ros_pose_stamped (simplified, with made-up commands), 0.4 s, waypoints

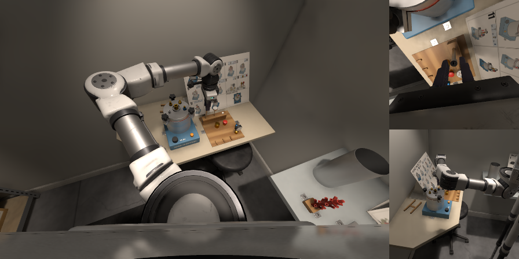R 733 -75 136, 0 0 -100, 98 17 0, 25. Base. Head -1 55. Camera 242 -1 624, 57 -1 -82, -2 -100 0
pose: {position: {x: 0.7333, y: -0.0750, z: 0.1361}, orientation: {x: 0.642, y: 0.766, z: 0.002, w: 0.001}}
gripper: {position: 0.0245}
base: {forward: 0.0000, left: 0.0000, turn_left: 0.000}
head: {pan: -0.017, tilt: 0.959}

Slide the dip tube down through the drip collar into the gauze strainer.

pose: {position: {x: 0.7334, y: -0.0749, z: 0.1442}, orientation: {x: 0.644, y: 0.765, z: 0.002, w: -0.005}}
gripper: {position: 0.0000}
base: {forward: 0.0000, left: 0.0002, turn_left: 0.000}
head: {pan: -0.018, tilt: 0.959}
